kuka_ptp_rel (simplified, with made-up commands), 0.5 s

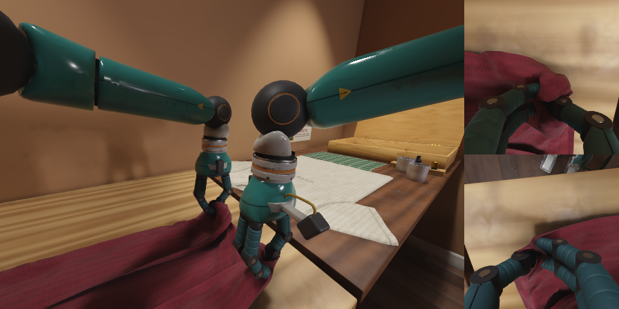R joints 89 41 -86 104 -94 72 142, 401 -47 59, -3 6 -100, -47 88 6, 0, tips 0 -10 144, 12 2 145, -12 3 145. L joints 90 23 -80 55 -92 83 -13, 555 51 61, -4 5 -100, 46 -88 -6, 0, tips 0 11 145, 12 -5 146, -12 -4 146. Torso joints 481. Base. Head 0 14. Camera 202 0 287, 97 0 -24, 0 -100 0

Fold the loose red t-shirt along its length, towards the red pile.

R: PTP_REL {A1 -1.26, A2 -1.80, A3 -2.19, A4 -1.12, A5 -3.63, A6 -0.33, A7 1.57}
L: PTP_REL {A1 -2.43, A2 -0.11, A3 0.00, A4 0.09, A5 -1.08, A6 -4.15, A7 -0.32}
